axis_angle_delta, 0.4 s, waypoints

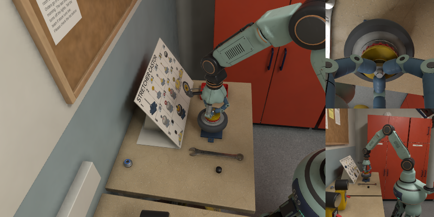R 304 -360 111, 0 -1 -100, -60 -80 1, 12, tips 0 -14 132, 12 7 132, -12 7 133. Base. Camera 522 332 886, -2 -70 -71, -98 14 -11

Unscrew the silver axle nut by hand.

position: 0.0 0.0 0.1; rotation: 0.00 0.01 1.00 49.9; gripper: 0.0; thumb: 0.0 0.6 -0.4; index: -0.8 -0.5 -0.6; middle: 0.9 -0.5 -0.6
base: 0.0 0.0 0.0
